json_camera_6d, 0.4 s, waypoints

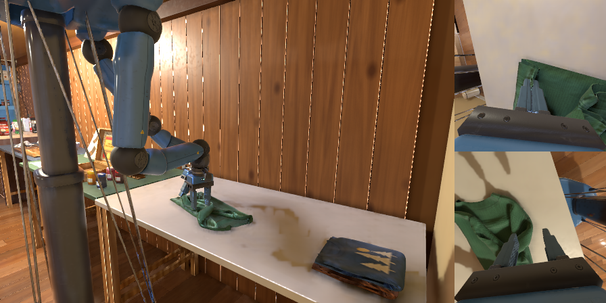R -106 209 1013, 0 98 17, -82 10 -57, 50. L -232 224 1312, -45 88 -17, 68 46 58, 5. Base. Camera 482, 0 -98 -17
{"right": {"position": [-0.106, 0.209, 1.013], "rotation": [0.579, 0.142, -0.803, -0.816, 0.099, -0.570], "gripper": 0.050}, "left": {"position": [-0.232, 0.224, 1.312], "rotation": [-0.587, -0.142, 0.797, 0.675, 0.458, 0.578], "gripper": 0.005}, "base": [0.000, 0.000, 0.000]}

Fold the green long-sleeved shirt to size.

{"right": {"position": [-0.107, 0.235, 1.015], "rotation": [0.551, 0.144, -0.822, -0.834, 0.093, -0.544], "gripper": 0.047}, "left": {"position": [-0.232, 0.224, 1.312], "rotation": [-0.587, -0.142, 0.797, 0.675, 0.459, 0.578], "gripper": 0.003}, "base": [0.000, 0.000, 0.000]}
